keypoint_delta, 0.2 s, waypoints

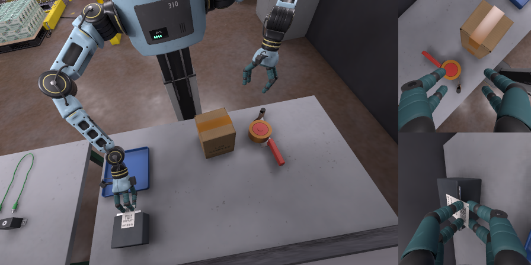R -372 739 119, 10 64 -76, -8 77 63, 3, tips 18 -9 131, 19 10 131, -19 10 131, -19 -9 131. L 169 524 529, -23 93 -30, -79 0 61, 66, tips 19 41 131, 19 -41 131, -19 -41 131, -19 41 131. Base. Camera 817, -10 85 52, 99 11 0

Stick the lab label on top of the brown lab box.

R500501500500503503500496497t501510497i500491498m500493499r500505499 L500500500496500502503500497t500500500i500500500m500500500r500500500 B500500500
